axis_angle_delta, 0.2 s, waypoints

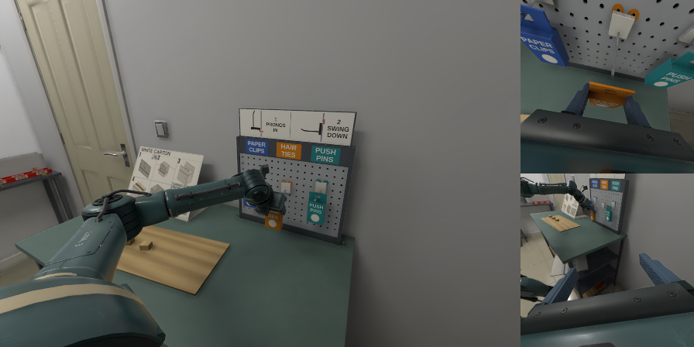R 388 -293 250, 44 85 -28, 89 -38 26, 110. L 609 417 165, 68 16 -71, 23 -97 0, 56. Base. Head 39 21. Camera 101 59 529, 72 59 -36, 64 -77 0

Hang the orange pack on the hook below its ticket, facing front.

right position: 0.0 0.0 0.0
left position: 0.2 0.1 -0.1; rotation: 0.03 0.00 1.00 0.3; gripper: 5.5
base: 0.0 0.0 0.0
